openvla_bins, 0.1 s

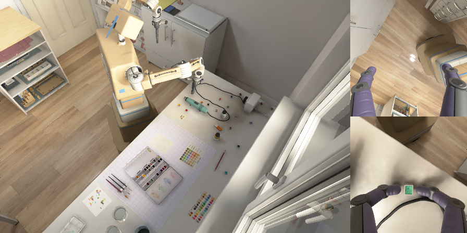R 136 -209 1820, -16 52 84, 14 -83 54, 26, tips 0 -22 130, 0 21 130. L -148 -673 1890, -2 55 84, 5 84 -55, 126, tips 0 75 146, 0 -74 147. Base. Camera 1406, 2 -55 -84

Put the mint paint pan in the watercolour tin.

128 128 129 128 128 128 53 128 128 128 128 128 128 128 128 128 128 128 128 255 128 128 128 128 128 128 128 128 128
